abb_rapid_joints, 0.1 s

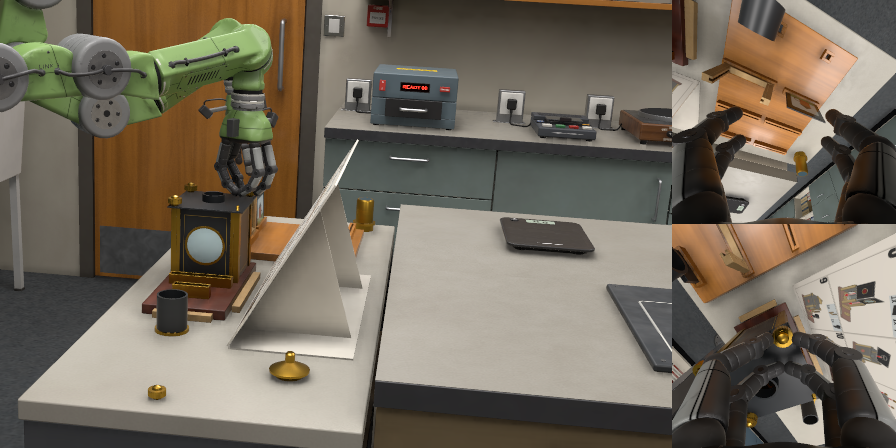R joints -47 33 48 20 135 126 -154, 469 221 168, 0 0 -100, 91 -41 0, 18, tips 18 -18 146, 18 16 146, -18 7 142, -18 -7 142. L joints 39 -12 63 70 60 -144 -48, 439 468 172, 18 8 -98, -38 92 0, 93, tips 18 54 147, 18 -54 146, -18 -54 147, -18 54 147. Torso joints 763. Base. Camera 768 -1437 543, -7 97 -25, 99 9 6
T_ROB_R: MoveAbsJ [-47.0,32.9,48.1,20.0,135.5,126.2,-153.6], vmax, fine, tool0;
T_ROB_R: g_MoveTo 18.4;
T_ROB_R: Set_thumb [17.9,-18.1,146.5];
T_ROB_R: Set_index [18.4,16.3,145.6];
T_ROB_R: Set_middle [-18.4,7.2,142.2];
T_ROB_R: Set_ring [-18.4,-6.9,142.3];
T_ROB_L: MoveAbsJ [38.7,-11.7,63.5,70.3,60.2,-143.9,-47.9], vmax, fine, tool0;
T_ROB_L: g_MoveTo 92.7;
T_ROB_L: Set_thumb [17.9,54.3,146.8];
T_ROB_L: Set_index [18.4,-54.5,146.3];
T_ROB_L: Set_middle [-18.4,-54.5,146.6];
T_ROB_L: Set_ring [-18.4,54.5,146.8];
Set_torso [762.9];
Set_base [0.0,0.0,0.0];

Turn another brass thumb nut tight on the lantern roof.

T_ROB_R: MoveAbsJ [-47.8,32.9,45.3,24.5,133.9,128.9,-131.5], vmax, fine, tool0;
T_ROB_R: g_MoveTo 3.6;
T_ROB_R: Set_thumb [18.1,-8.9,143.4];
T_ROB_R: Set_index [18.4,4.9,141.7];
T_ROB_R: Set_middle [-18.4,6.2,141.7];
T_ROB_R: Set_ring [-18.4,-5.9,141.7];
T_ROB_L: g_MoveTo 93.0;
T_ROB_L: Set_thumb [18.0,54.4,146.8];
T_ROB_L: Set_index [18.4,-54.8,146.3];
T_ROB_L: Set_middle [-18.4,-54.8,146.6];
T_ROB_L: Set_ring [-18.4,54.8,146.8];
Set_base [0.0,-0.1,0.0];
